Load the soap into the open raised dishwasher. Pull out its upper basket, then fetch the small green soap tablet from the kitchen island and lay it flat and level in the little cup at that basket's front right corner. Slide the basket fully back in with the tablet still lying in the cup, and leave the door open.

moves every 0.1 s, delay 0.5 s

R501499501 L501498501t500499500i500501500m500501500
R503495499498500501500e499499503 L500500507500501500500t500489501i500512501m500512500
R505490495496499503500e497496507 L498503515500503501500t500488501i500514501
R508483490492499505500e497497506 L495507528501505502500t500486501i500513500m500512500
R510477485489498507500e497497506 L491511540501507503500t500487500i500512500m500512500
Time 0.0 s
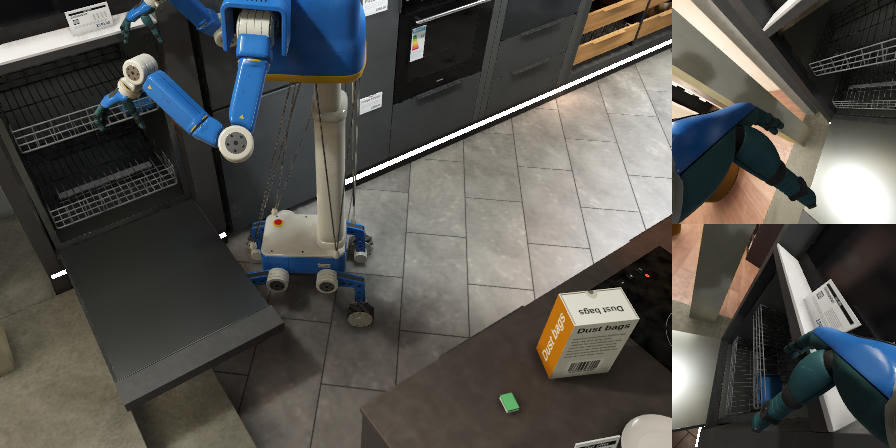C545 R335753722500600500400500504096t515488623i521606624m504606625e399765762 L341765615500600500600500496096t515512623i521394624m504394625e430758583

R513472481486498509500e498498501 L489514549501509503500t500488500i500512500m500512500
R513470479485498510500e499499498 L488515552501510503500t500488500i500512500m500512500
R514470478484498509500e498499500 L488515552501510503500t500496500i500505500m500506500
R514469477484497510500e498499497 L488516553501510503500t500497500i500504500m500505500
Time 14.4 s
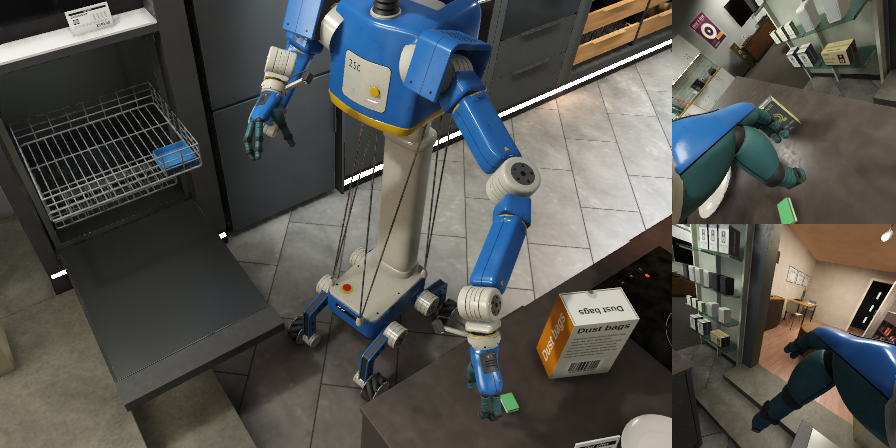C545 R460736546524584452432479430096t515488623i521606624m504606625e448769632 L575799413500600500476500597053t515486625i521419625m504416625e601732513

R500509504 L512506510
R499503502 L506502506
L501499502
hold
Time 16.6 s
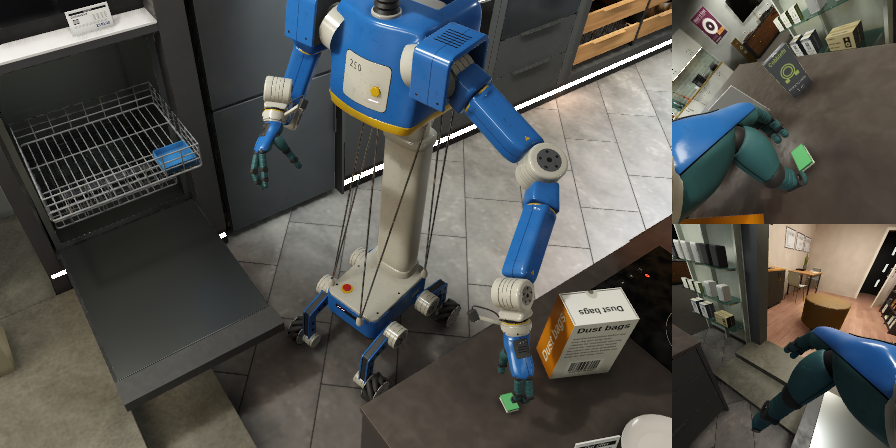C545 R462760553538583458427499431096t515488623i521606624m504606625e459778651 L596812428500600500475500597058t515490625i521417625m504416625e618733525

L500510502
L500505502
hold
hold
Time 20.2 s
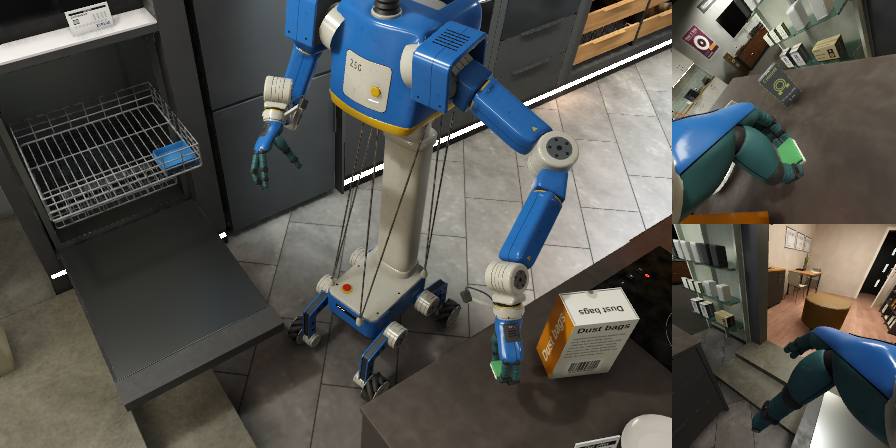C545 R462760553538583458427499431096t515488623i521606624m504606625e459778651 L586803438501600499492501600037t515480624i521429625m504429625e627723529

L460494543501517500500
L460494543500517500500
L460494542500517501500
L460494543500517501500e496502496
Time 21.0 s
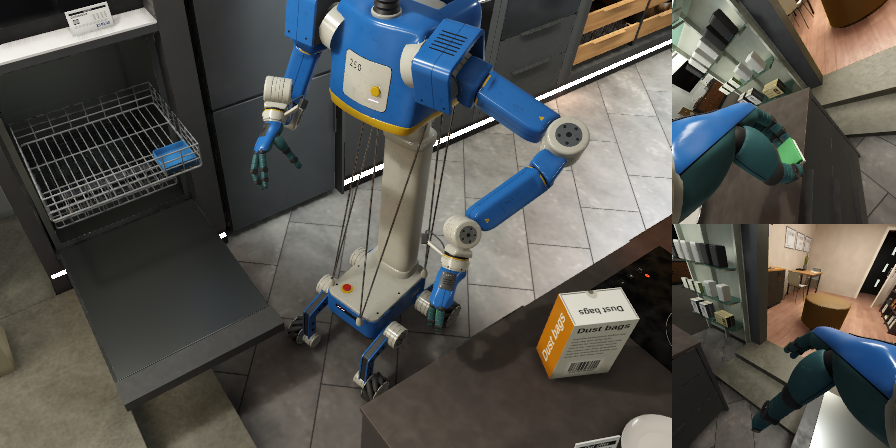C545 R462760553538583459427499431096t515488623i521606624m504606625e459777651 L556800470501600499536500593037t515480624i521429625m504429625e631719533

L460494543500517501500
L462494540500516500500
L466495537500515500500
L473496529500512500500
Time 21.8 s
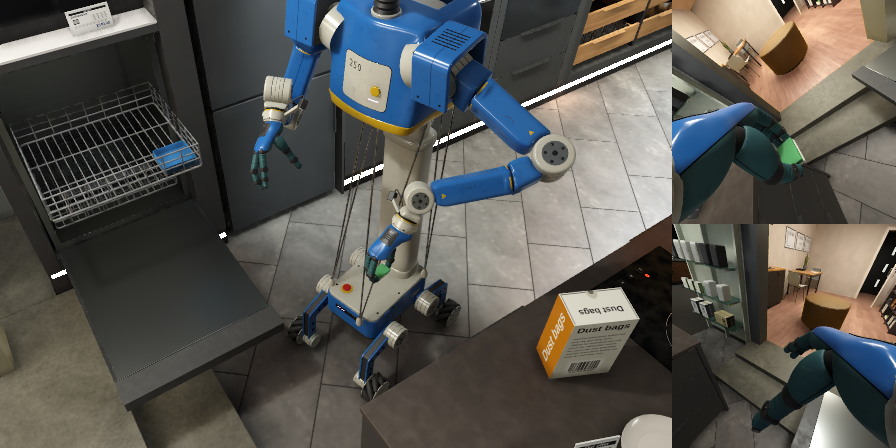C545 R462760553538583459427499431096t515488623i521606624m504606625e459777651 L524796503500600499575500566037t515480624i521429625m504429625e623729528

hold
hold
hold
hold
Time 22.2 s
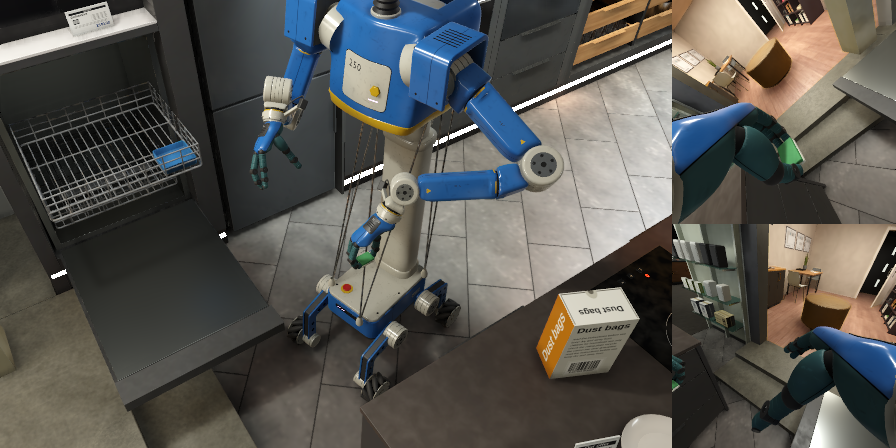C545 R461760552538583459427499431096t515488623i521606624m504606625e459777651 L516796512501600499583500556037t515480624i521429625m504429625e619734526

L500499501
hold
hold
hold
B501499498
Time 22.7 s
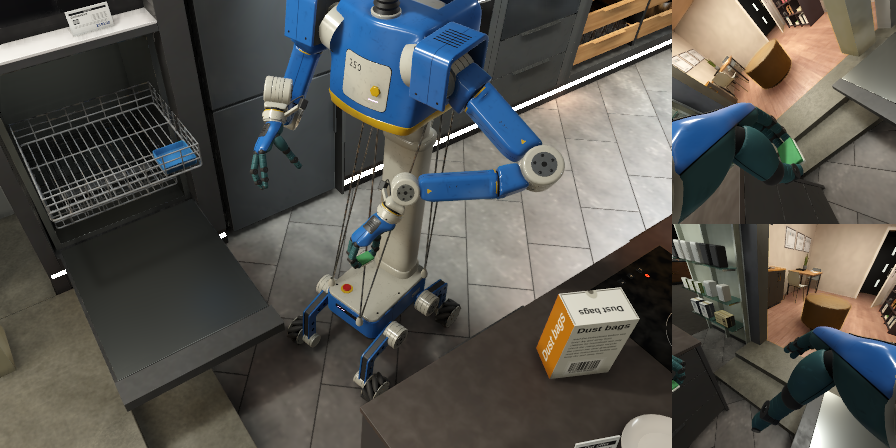C545 R462760552538583459427499431096t515488623i521606624m504606625e459777651 L516796512500600500583500556037t515480624i521429625m504429625e619734527

B502495491
B505488481
B508481471
L495498504499500499500 B511475461
B513469452
B514463444
R498499504500500500500 Lt499488498i500508499m500505498 B516458436
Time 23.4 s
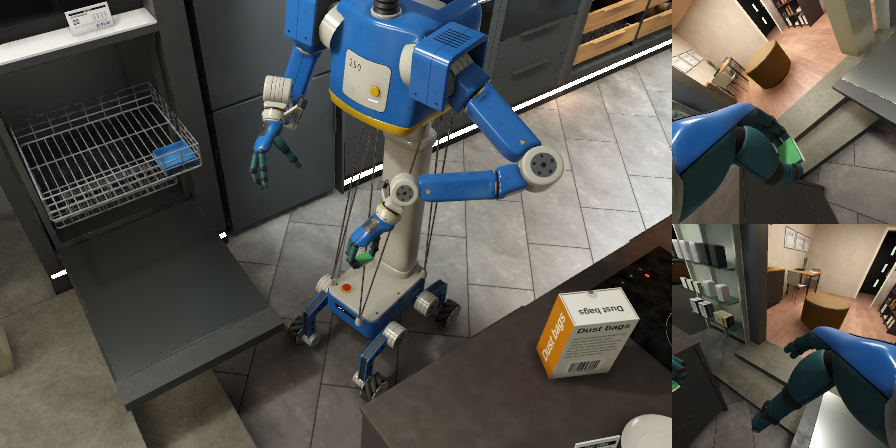C545 R461760553537583458427499432096t515488623i521606624m504606625e459777652 L514796512499600500583501556037t515480624i521429625m504429625e617734526

B517455429
B519451424
B519449421
B520447418
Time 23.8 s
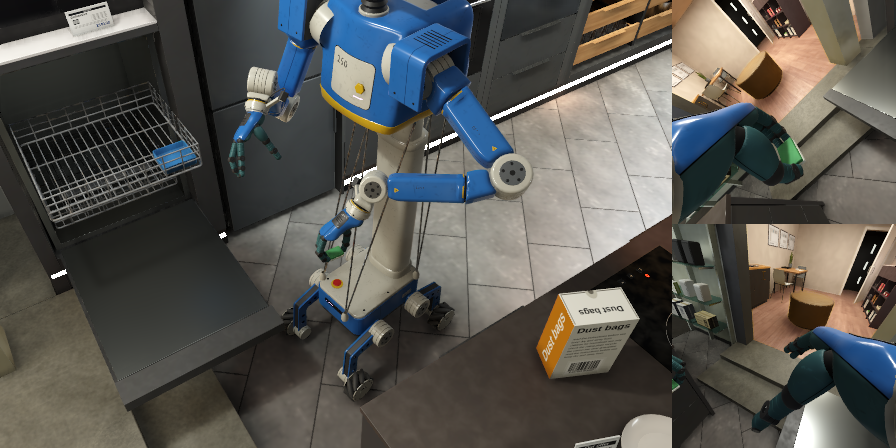C545 R443760565533583455420499440096t515488623i521606624m504606625e452777665 L492796519500600500589501546037t515480624i521429625m504429625e595735522

B519447416
Lt502487498 B520445415
B519446417
B519448419
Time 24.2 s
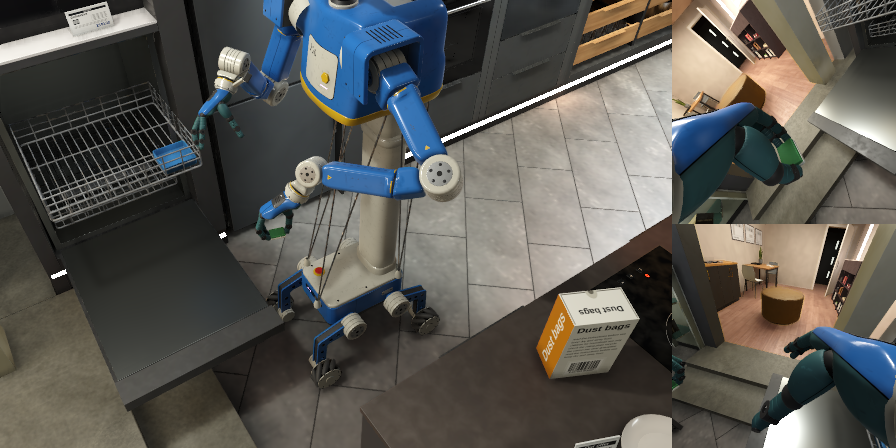C545 R413760595523583449410499457096t515488623i521606624m504606625e442777690 L452796539500600500596500528037t514481624i521429625m504429625e554735521

B518451423
B518454429
B516458435
B515462441
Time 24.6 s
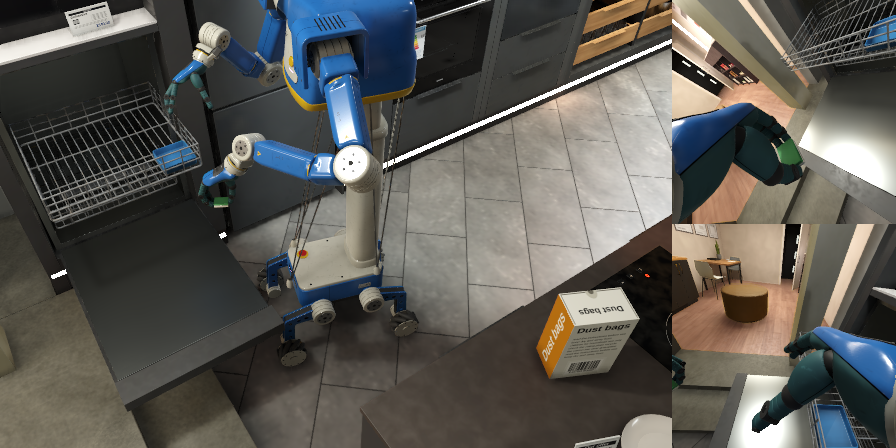C545 R384760642509583445401499483096t515488623i521606624m504606625e437777730 L406796578500600500600500501037t514481624i521429625m504429625e494734535

B513468449
B511474459
B508480468
B506486478
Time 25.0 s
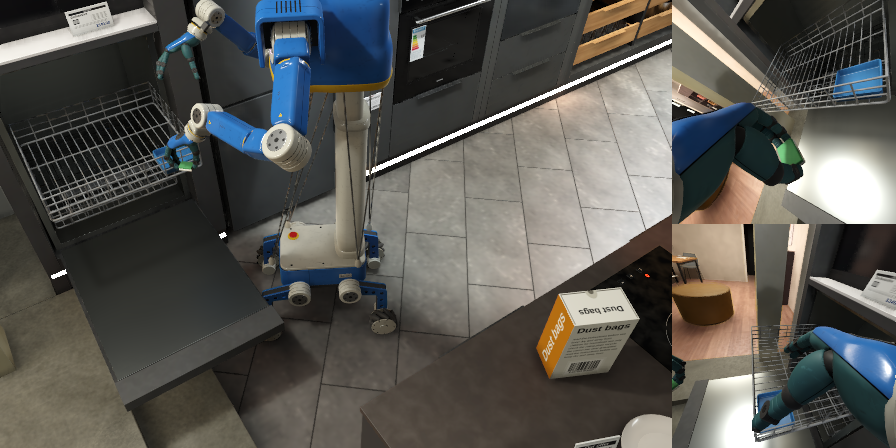C545 R371760680498583444400499503096t515488623i521606624m504606625e439777751 L380796613500600499598500482037t514481624i521429625m504429625e464734550

B503493488
hold
hold
hold
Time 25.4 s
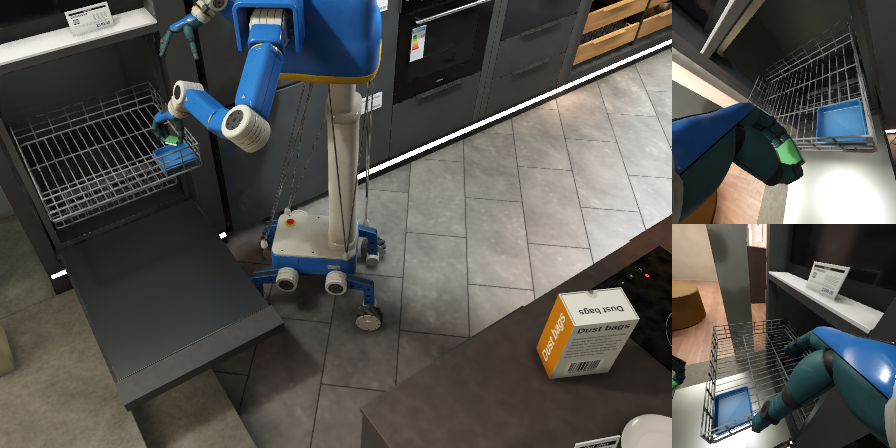C545 R366760711489583445402499518096t515488623i521606624m504606625e445777770 L366796643500600499594500467037t514481624i521429625m504429625e439734568

hold
hold
hold
hold
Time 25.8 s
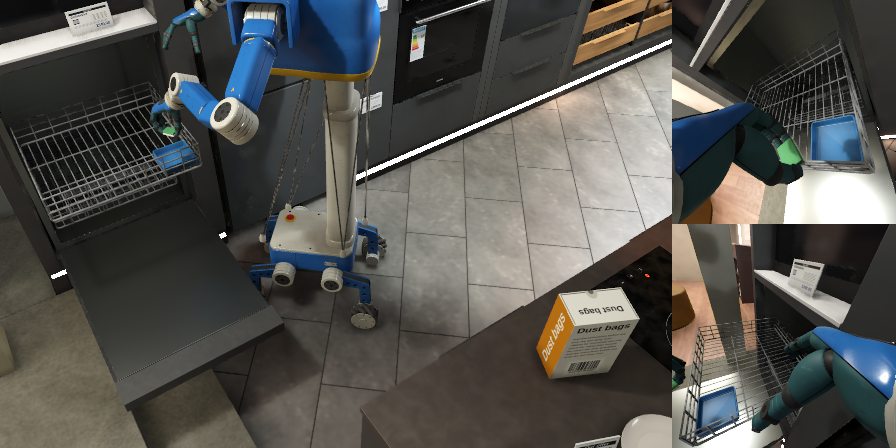C545 R366760720487583445402499522096t515488623i521606624m504606625e447777776 L362796652500600499593500463037t514481624i521429625m504429625e432734574

hold
hold
hold
L498502509
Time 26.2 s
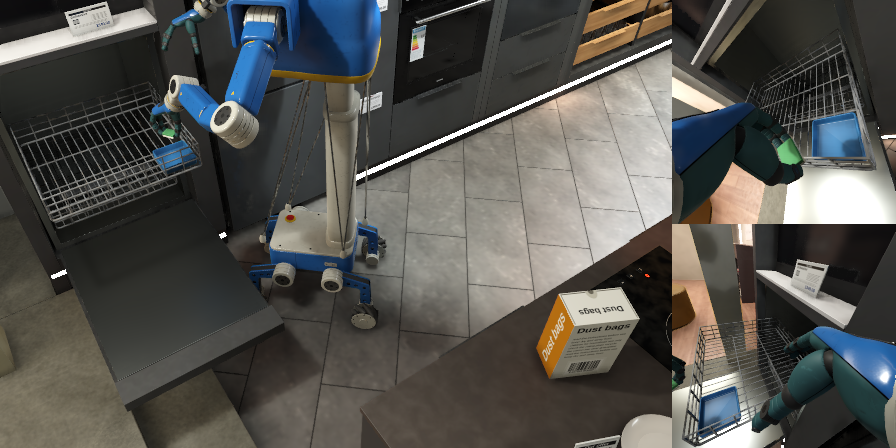C545 R366760718487583446402499522096t515488623i521606624m504606625e447777775 L363796650500600500593500463037t514481624i521429625m504429625e433734573

L494507519
L489513532
L486518540
L487526539500501500500
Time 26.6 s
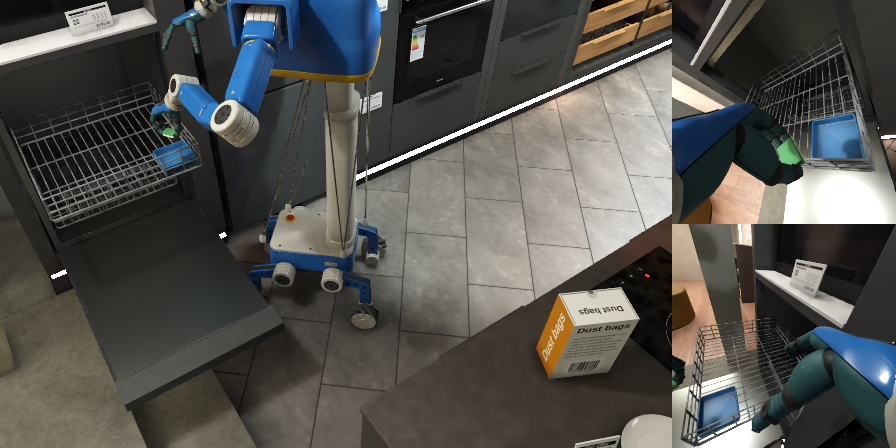C545 R366760719487583446402499522096t515488623i521606624m504606625e447777776 L363796651499600500593500463037t514481624i521429625m504429625e433734574

L489534532
L494540520
L498543510
L501545502
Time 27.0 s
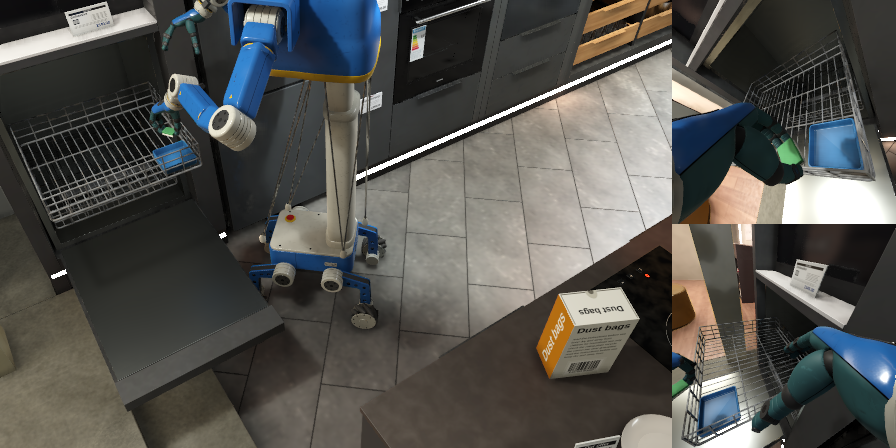C545 R366760718487583446402499522096t515488623i521606624m504606625e447777775 L360799657500600500593500463037t514481624i521429625m504429625e429742579

L502544500
L502537500e504510511
L501530500500500500500
L500519500
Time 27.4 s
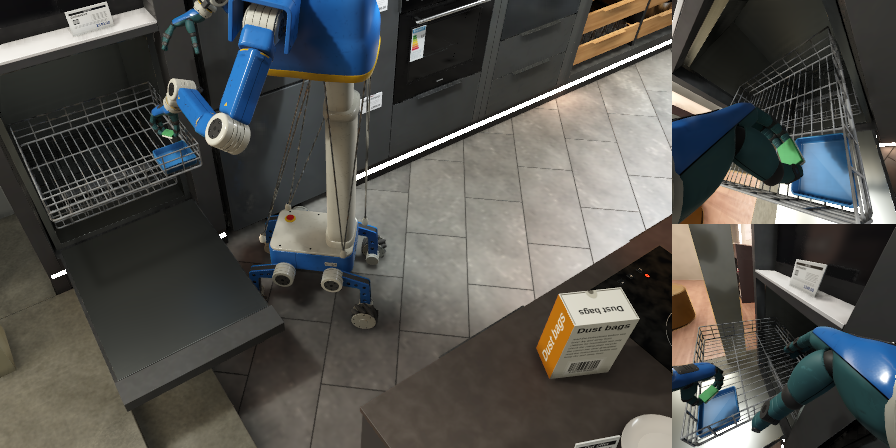C545 R366760719487583446402499522096t515488623i521606624m504606625e447777775 L355812670500600500593500462037t514481624i521429625m504429625e424755591

L501513501
L501508501
L501505500t501490499i500506499m500504500
Lt500497500i500502500m500501500
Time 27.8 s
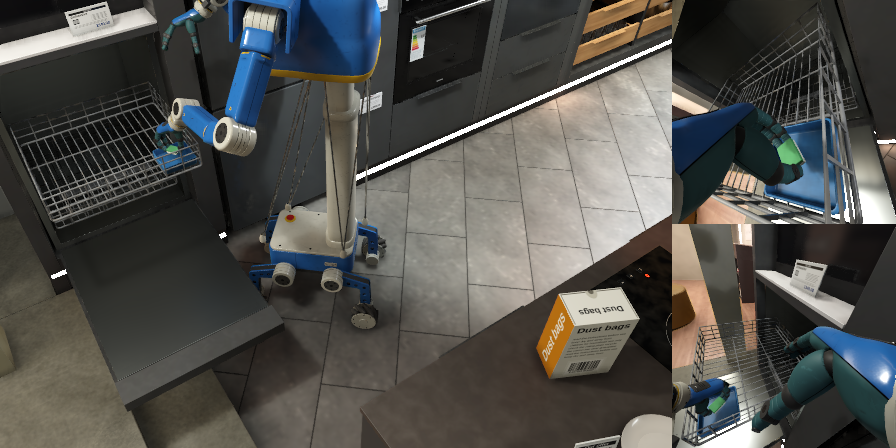C545 R366760718487583446402499522096t515488623i521606624m504606625e447777775 L355831671500600500593500462037t514481624i521429625m504429625e427761596

L501499500t500501500i500499500m500499500
L501499500t500503500i500497500m500497500
Lt500505500i500495500m500495500
Lt501507500i500490500m500493500
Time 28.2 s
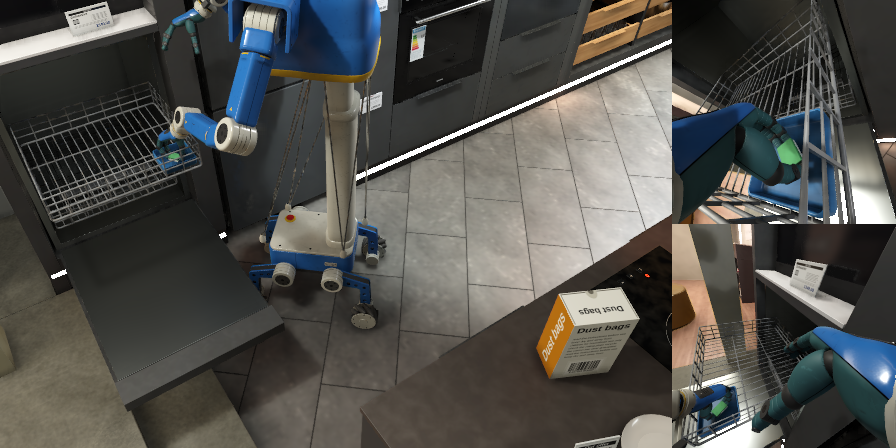C545 R366760718487583446402499522096t515488623i521606624m504606625e447777775 L355837671500600500593500462037t514481624i521429625m504429625e427763599

Li500490500m500494500
Lt501503500i500491500
Lt500499500
Li500497499
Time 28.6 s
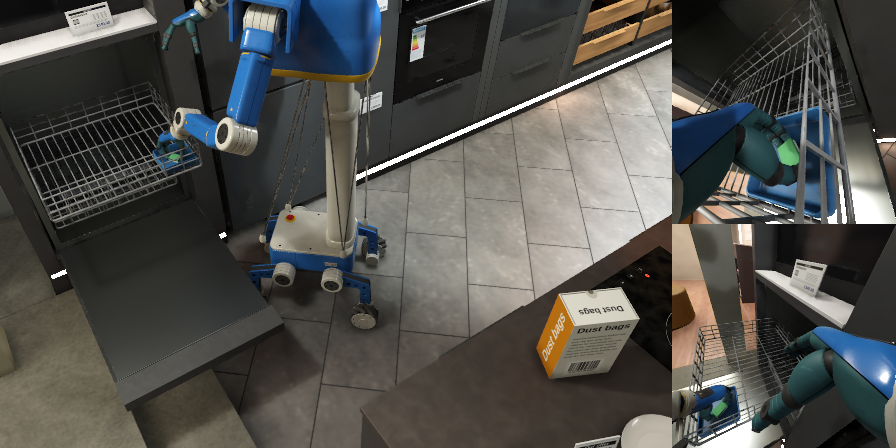C545 R366760718487583446402499522096t515488623i521606624m504606625e447777776 L355838671500600500593500462041t514483625i521427626m504427625e427763599

Lt500498500
Lt500494500i500503500m500501500
Lt501490499i500507501m500503500
Lt501488498i500509500m500504499
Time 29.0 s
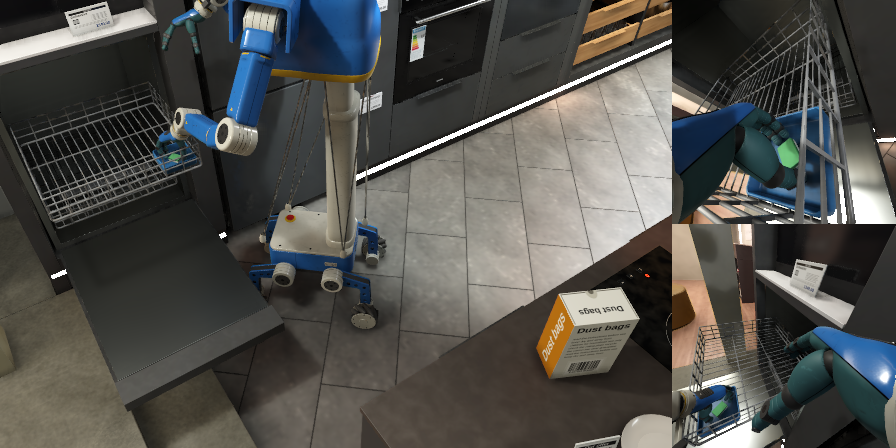C545 R366760718487583446402499522096t515488623i521606624m504606625e447777775 L355838671500600500593500462055t515489625i521417626m504420625e427763599

L501493500t500492499i500505500m500502500
L501483500t500502500i500500499m500498500
L501468500t499509501i500496500m500495500
L501454501t499511500i500495500m500495500
L502446499t500508500
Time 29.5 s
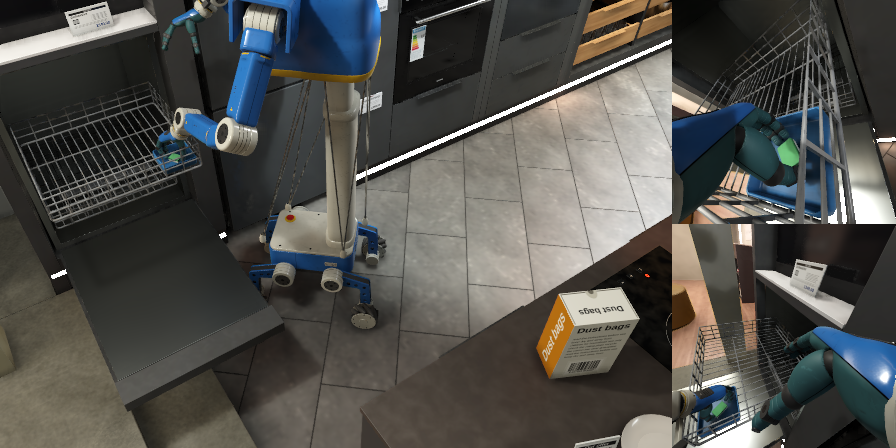C545 R366760718487583446402499522096t515488623i521606624m504606625e447777776 L355838671500600500593500462046t516481624i521420626m504422625e427763599

L504442494
L510453482500502500500t500494500i500511500m500511500e500471471
L517469465501503501500e513462462
L523487452501504501500i500505500m500505500
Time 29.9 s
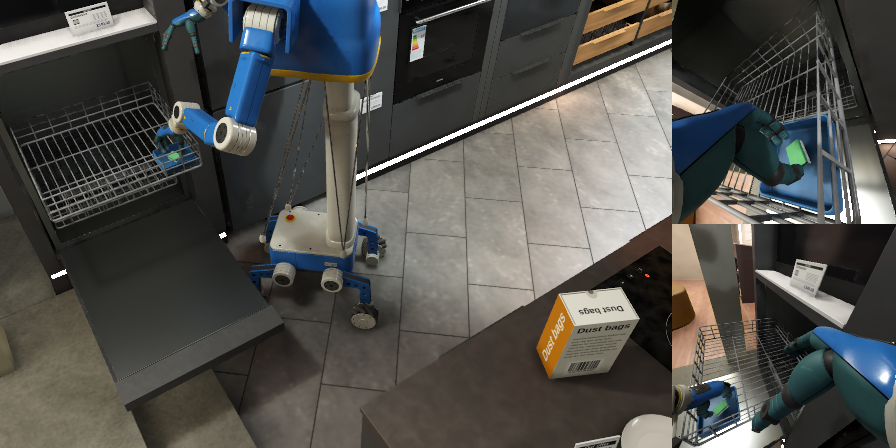C545 R366760718487583446402499522096t515488623i521606624m504606625e447777775 L355830670500600500593500462048t515483624i521420625m504420625e427762597

L526495446501504501500t500496500i500503500m500503500
L525506448501504501500t500497500
L521519457501504501500t500497500
L514530471500503501500t500500501
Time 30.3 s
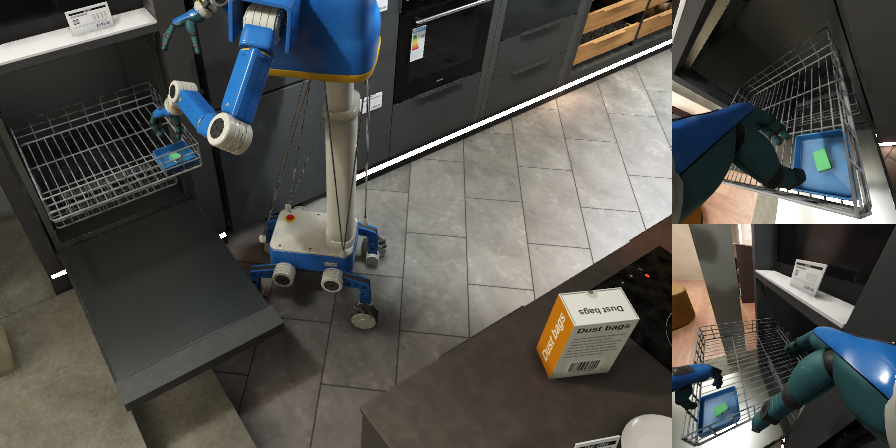C545 R366760719487583446402499522096t515488623i521606624m504606625e447777775 L357809666499600500592501461047t515485624i521423625m504423625e425753588

L505535489t500494499i500504499m500502499
L497530505t500498500i500501500m501500500
L492518515t500494499i500503500m500502500
L490506518t500501501i500498501m500499501
